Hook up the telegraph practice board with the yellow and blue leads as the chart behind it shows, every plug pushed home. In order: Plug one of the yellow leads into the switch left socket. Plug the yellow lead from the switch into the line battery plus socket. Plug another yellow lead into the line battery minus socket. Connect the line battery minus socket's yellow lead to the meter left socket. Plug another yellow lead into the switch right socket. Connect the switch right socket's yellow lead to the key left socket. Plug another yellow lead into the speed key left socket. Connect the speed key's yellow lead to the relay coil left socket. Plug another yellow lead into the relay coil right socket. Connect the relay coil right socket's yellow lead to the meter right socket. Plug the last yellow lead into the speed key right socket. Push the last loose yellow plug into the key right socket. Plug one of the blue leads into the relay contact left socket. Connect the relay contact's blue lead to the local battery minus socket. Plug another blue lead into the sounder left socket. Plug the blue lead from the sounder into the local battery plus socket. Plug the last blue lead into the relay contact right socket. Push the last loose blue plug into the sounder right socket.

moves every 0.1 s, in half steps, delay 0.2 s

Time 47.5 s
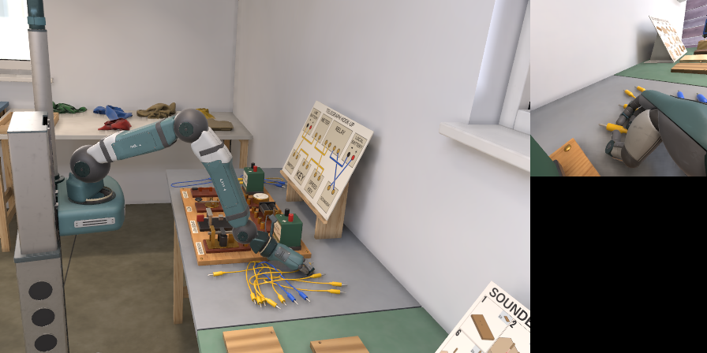C519 R548690578561565546561498421004t518532606i519557608m506544571e454582581

Rt501509496i502492496m500500498
Rt501511495i502489494m500500497
R500500500t501511495m500500497
Rt501514493i502487492m500500497
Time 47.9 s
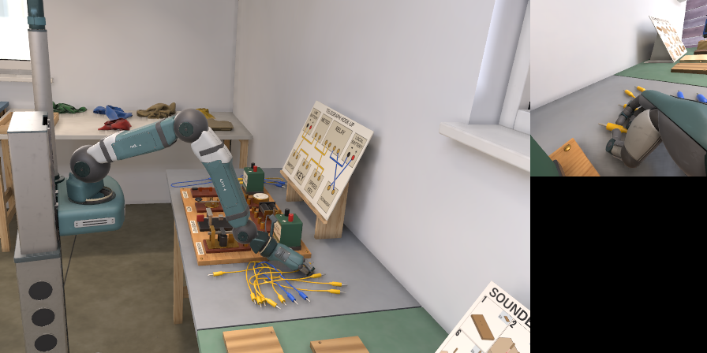C519 R548690578561565546561498421001t518534606i520556607m506544571e454582581

Rt501511495i501489494m500500497
Rm500500497
Rm500500497
Rm500500497
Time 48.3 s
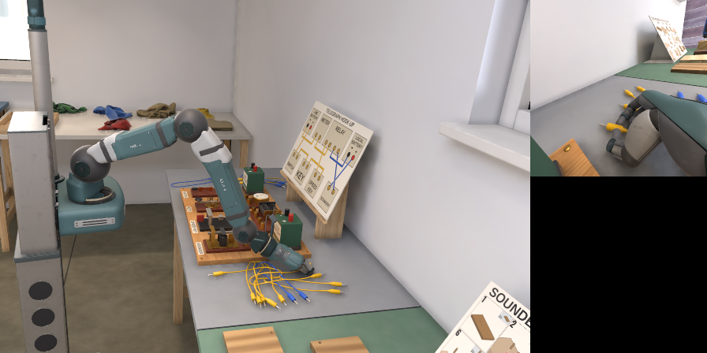C519 R548690578561565546561498421001t518534606i519556608m506544567e454582581

R500498500
R500492500t501511494m500501499
R500482500
R500474500
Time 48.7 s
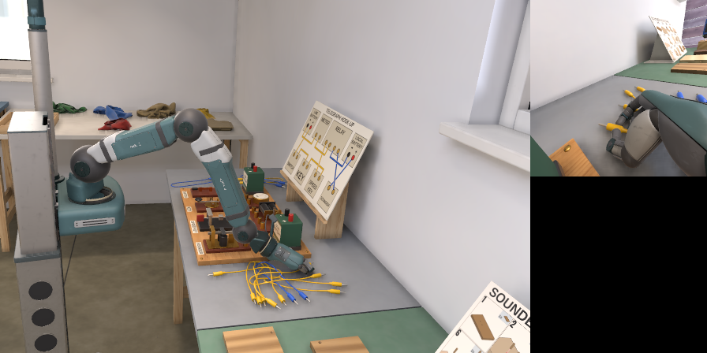C519 R548690578561565546561499421001t518534606i519556608m506544563e454582581

R500468500
R500462500
R500466500
R501472502
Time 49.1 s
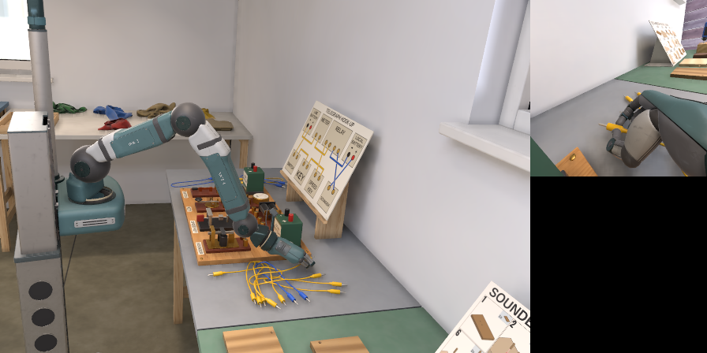C519 R548684578561565546561498421001t518534606i519556608m506545563e452578581

R501486502
hold
R500500500
hold
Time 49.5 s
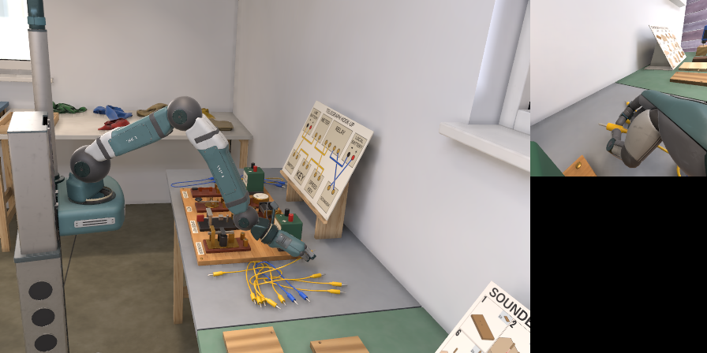C519 R548679578561565546561498421001t518534606i519556608m506545563e450574581

R499496498
R497480495
R492458490500502500500
R488432486
R485412481500504500500
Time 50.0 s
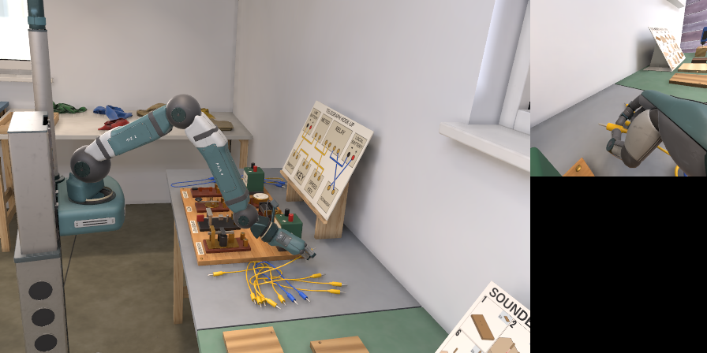C519 R548676577561565545561498421001t518534606i519556608m506545563e449572581

R481390474500504500500
R477374471500506500500
R477366471500506500500t501514493i503486491
R481366474500504500500t502516491i504484489
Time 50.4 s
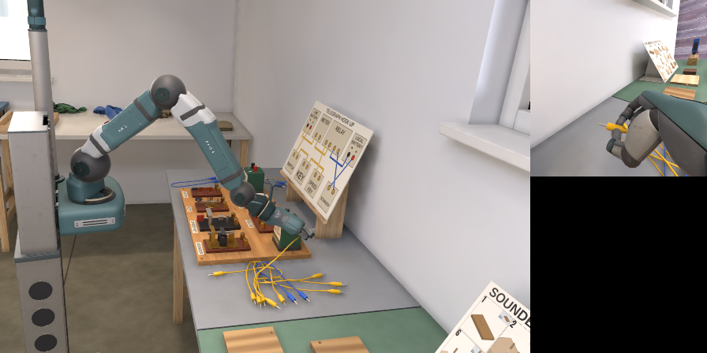C519 R544655572563565543558498419001t518534606i519556608m506545563e438559581

R485366476500504500500t502518489i504482487
R487364480500504500500t501515492i503485490m500501499
R491362487t501512493i503488492
R492362490t502515492i503485490
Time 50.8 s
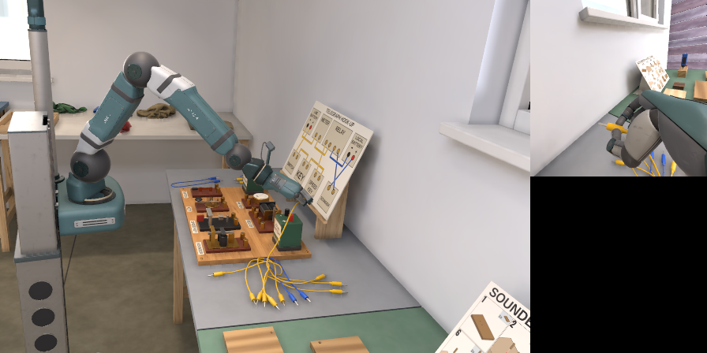C519 R540625566565564541555498416001t518534606i519556608m506545563e420545582

R493364492500502500500t502517490i504483489
R496362493t502519488i504482487
R497362495t503522486i505480484
R497364495t503524484i505478482
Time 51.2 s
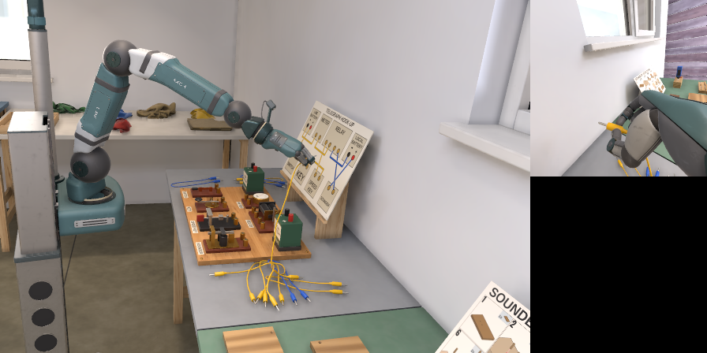C519 R538595564565564540554498416001t518534606i519556608m506545562e406539584

R494362494500500500500
R494366494
R497382495500500500500
R498404496
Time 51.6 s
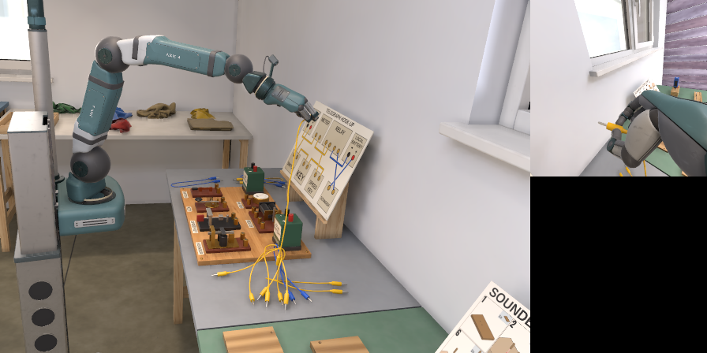C519 R537564563565565539553498415001t518535606i519556608m506545562e400537585

R498432496500500500500
R499454498
R500470500t503522485i505479483
R500482500t503518489i504482487m500500499
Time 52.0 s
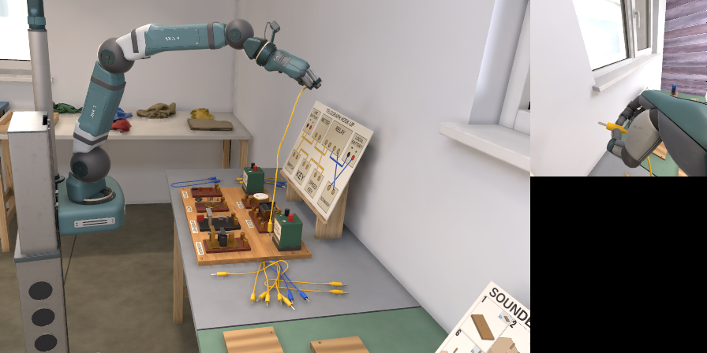C519 R537546562565565539553498415001t518535606i519556608m506545562e402538585

R500492500t502514492i503485490m500500498
R500496500t501511494i502489493m500500499
hold
Rm500500501
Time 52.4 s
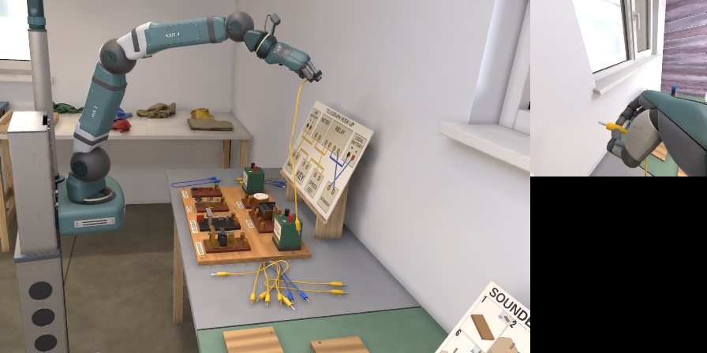C519 R537542562565565539553498415001t518535606i519556608m506546561e403538584

hold
hold
hold
hold
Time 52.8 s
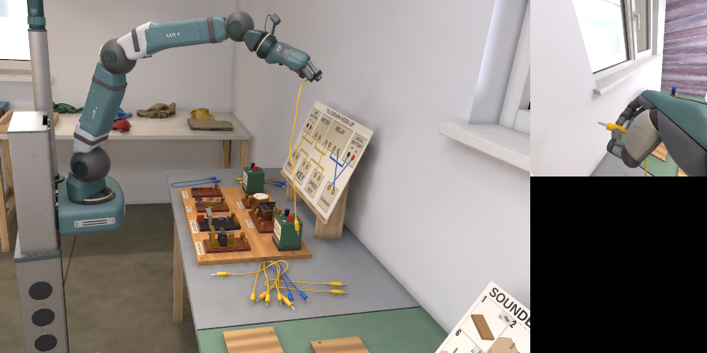C519 R537542562565565539553498415001t518535606i519556608m506546562e403538584

hold
hold
hold
hold
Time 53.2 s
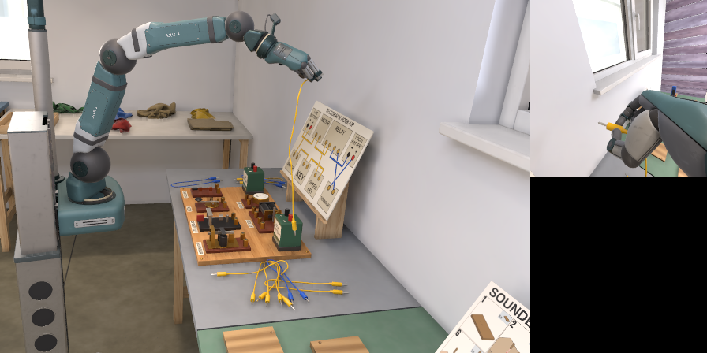C519 R537542562565565539553498415001t518535606i519556608m506546562e403538584

hold
hold
hold
hold
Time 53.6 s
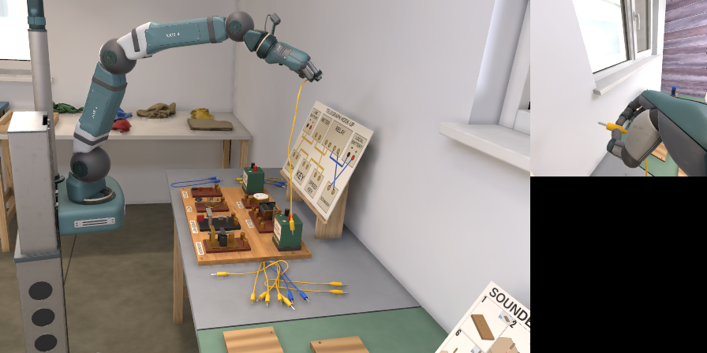C519 R537542562565565539553498415001t518535606i519556608m506546562e403538584

hold
hold
hold
hold
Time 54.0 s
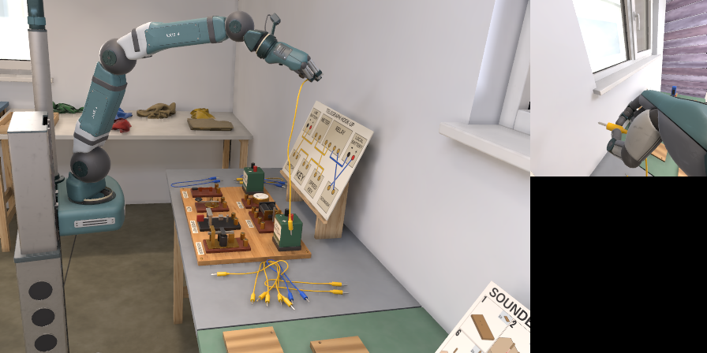C519 R537542562565565539553498415001t518535606i519556608m506546562e403538584

hold
hold
hold
hold
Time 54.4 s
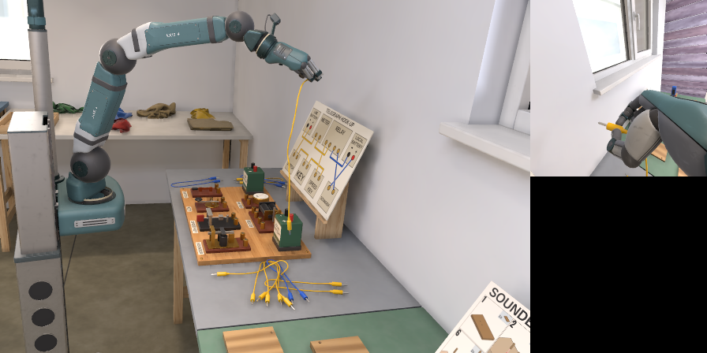C519 R537542562565565539553498415001t518535606i519556608m506546562e403538584

hold
hold
hold
hold
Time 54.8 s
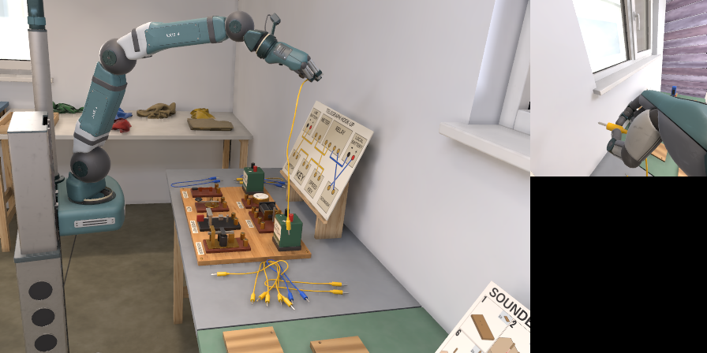C519 R537542562565565539553498415001t518535606i519556608m506546562e403538584

hold
hold
hold
hold
